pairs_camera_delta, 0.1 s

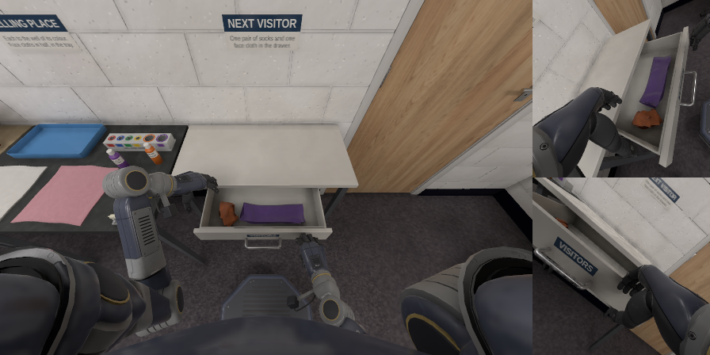R 129 265 671, -8 16 98, -15 -98 15, 40, tips 15 19 124, 21 74 125, 4 74 125, -13 74 121, -28 77 109. L -212 72 605, 0 57 82, -70 58 -40, 90, tips 15 6 124, 21 -99 126, 4 -99 125, -13 -100 122, -27 -99 105. Base. Head 0 55. Camera 1460, 0 -57 -82

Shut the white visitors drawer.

R: position x=-8 y=+18 z=+29 rotation rx=+3.5 ry=+4.6 rz=+6.6 grip=+1 thumb thumb_x=+0 thumb_y=+0 thumb_z=+0 index index_x=+0 index_y=-1 index_z=+0 middle middle_x=+0 middle_y=+0 middle_z=+0 ring ring_x=+0 ring_y=+0 ring_z=+0 little little_x=+0 little_y=+0 little_z=+0 | L: position x=+0 y=+0 z=+0 grip=-1 thumb thumb_x=+0 thumb_y=+0 thumb_z=+1 index index_x=+0 index_y=+0 index_z=+0 middle middle_x=+0 middle_y=+0 middle_z=+0 ring ring_x=+0 ring_y=+0 ring_z=+0 little little_x=+0 little_y=-1 little_z=+0 | base forward=+0 left=+0 turn_left=+0.0
